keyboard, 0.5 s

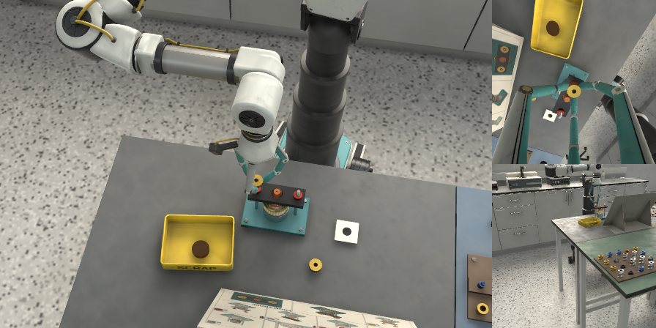R 13 1133 590, 1 100 0, 27 0 96, 24, tips 0 -19 199, 17 9 199, -15 8 198. Base. Camera 2065, -1 87 49, 100 1 0

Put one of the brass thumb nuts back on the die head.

> f6 w1 x15
